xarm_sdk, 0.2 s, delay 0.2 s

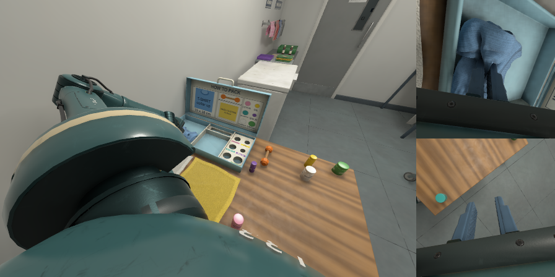R 499 -221 359, 31 34 -89, 94 0 33, 29. L 298 673 38, 35 40 -84, 78 37 50, 6. Base. Head 55 42. Camera 77 68 562, 43 61 -67, 82 -57 0
right.set_servo_cartesian([499.2, -221.5, 359.3, 159.4, -18.7, 96.8])
right.set_gripper_position(228)
left.set_servo_cartesian([298.4, 673.1, 37.9, 149.2, -10.7, 121.5])
left.set_gripper_position(48)
base.move(0.0, 0.0, 0.0)
head.move(55.0, 42.0)

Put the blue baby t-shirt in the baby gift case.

right.set_servo_cartesian([499.6, -220.8, 359.4, 159.4, -18.6, 96.8])
left.set_servo_cartesian([290.9, 668.6, 52.1, 149.3, -10.6, 121.4])
left.set_gripper_position(52)
head.move(54.9, 42.0)
